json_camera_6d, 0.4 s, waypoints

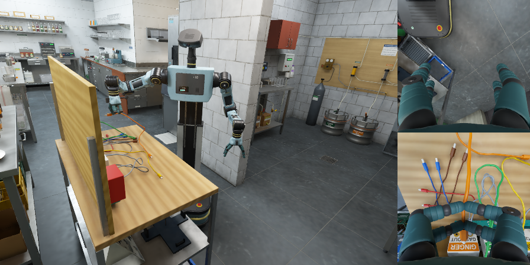R -536 -111 1398, -5 92 39, 61 34 -72, 0, tips 19 -6 109, 19 7 109, -19 7 108, -19 -7 108. L 246 151 1491, -5 92 39, 100 7 -3, 112, tips 19 66 131, 19 -66 131, -19 -66 131, -19 66 131. Base. Camera 1540, 5 -92 -39
{"right": {"position": [-0.536, -0.111, 1.398], "rotation": [0.793, -0.203, 0.575, 0.608, 0.338, -0.719], "gripper": 0.000, "thumb": [0.019, -0.006, 0.109], "index": [0.019, 0.007, 0.109], "middle": [-0.019, 0.007, 0.108], "ring": [-0.019, -0.007, 0.108]}, "left": {"position": [0.246, 0.151, 1.491], "rotation": [0.057, -0.388, 0.920, 0.997, 0.069, -0.032], "gripper": 0.112, "thumb": [0.019, 0.066, 0.131], "index": [0.019, -0.066, 0.131], "middle": [-0.019, -0.066, 0.131], "ring": [-0.019, 0.066, 0.131]}, "base": [0.000, 0.000, 0.000]}

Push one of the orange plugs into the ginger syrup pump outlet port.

{"right": {"position": [-0.607, -0.082, 1.400], "rotation": [0.792, -0.196, 0.578, 0.608, 0.342, -0.717], "gripper": 0.000, "thumb": [0.019, 0.009, 0.095], "index": [0.019, -0.014, 0.087], "middle": [-0.019, -0.012, 0.088], "ring": [-0.019, 0.012, 0.088]}, "left": {"position": [0.246, 0.151, 1.491], "rotation": [0.057, -0.388, 0.920, 0.997, 0.069, -0.032], "gripper": 0.112, "thumb": [0.019, 0.066, 0.131], "index": [0.019, -0.066, 0.131], "middle": [-0.019, -0.066, 0.131], "ring": [-0.019, 0.066, 0.131]}, "base": [0.000, 0.000, 0.000]}
